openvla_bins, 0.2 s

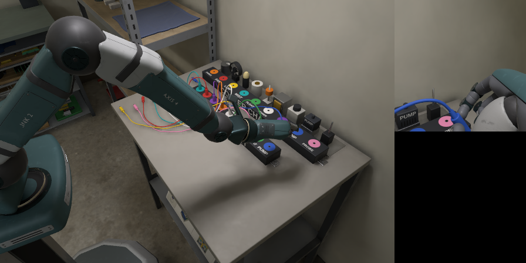R 252 -2 804, 50 9 86, 86 4 -51, 1, tips 17 35 106, 20 57 108, 7 45 62. Base. Camera 1537, -8 -72 -69

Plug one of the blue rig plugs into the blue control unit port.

125 126 131 156 133 133 1 128 128 128 128 128 128 128 128 128 128 128 128
